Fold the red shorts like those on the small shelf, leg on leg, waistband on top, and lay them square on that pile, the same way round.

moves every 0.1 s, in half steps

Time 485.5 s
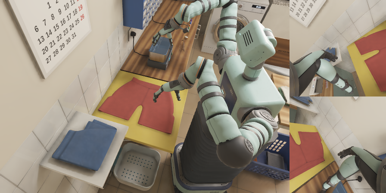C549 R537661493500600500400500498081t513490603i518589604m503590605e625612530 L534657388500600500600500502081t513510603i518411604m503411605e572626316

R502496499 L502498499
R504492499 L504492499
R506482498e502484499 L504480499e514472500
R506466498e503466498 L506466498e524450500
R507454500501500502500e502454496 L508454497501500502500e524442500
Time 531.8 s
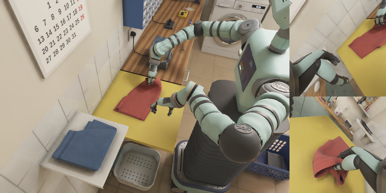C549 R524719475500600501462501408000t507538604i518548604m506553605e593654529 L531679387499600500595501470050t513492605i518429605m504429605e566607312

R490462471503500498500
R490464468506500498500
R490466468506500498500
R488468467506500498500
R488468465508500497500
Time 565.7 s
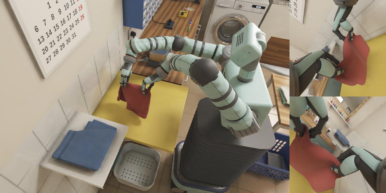C549 R486688438491598480461478410003t514531604i517547605m504545605e559665503 L514688426486598487589519542002t514466604i517449605m500453605e560611379

hold
hold
R503496498 L502498499i499525487
R503496498
hold
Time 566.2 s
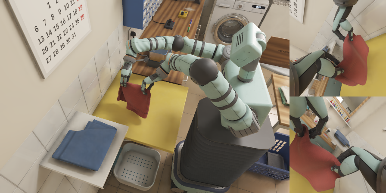C549 R486688438491598480461478410003t514531604i517547605m504545605e559665503 L514688426486598487589519542002t515466604i518449605m500453605e560611379

hold
hold
hold
hold
hold
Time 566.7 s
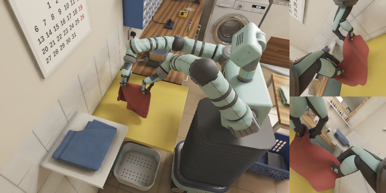C549 R486688438491598480461478410003t514531604i517547605m504545605e559665503 L514688426486598487589519542002t515466604i518449605m500453605e559611379

hold
hold
hold
hold
hold
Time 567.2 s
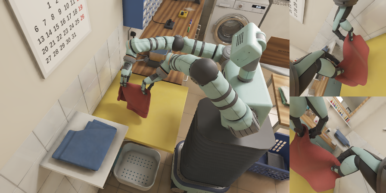C549 R486688438491598480461478410003t514531604i517547605m504545605e559665503 L514688426486598487589519542002t515466604i518449605m500453605e559611379

hold
hold
hold
hold
hold
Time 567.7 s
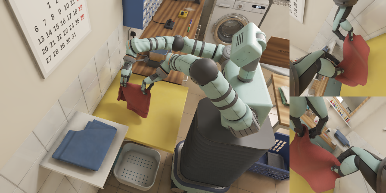C549 R486688438491598480461478410003t514531604i517547605m504545605e559665503 L514688426486598487589519542002t515466604i518449605m500453605e559611379

hold
hold
hold
hold
hold
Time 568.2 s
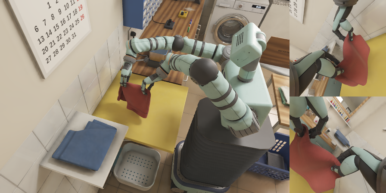C549 R486688438491598480461478410003t514531604i517547605m504545605e559665503 L514688426486598487589519542002t515466604i518449605m500453605e559611379

hold
hold
hold
hold
hold
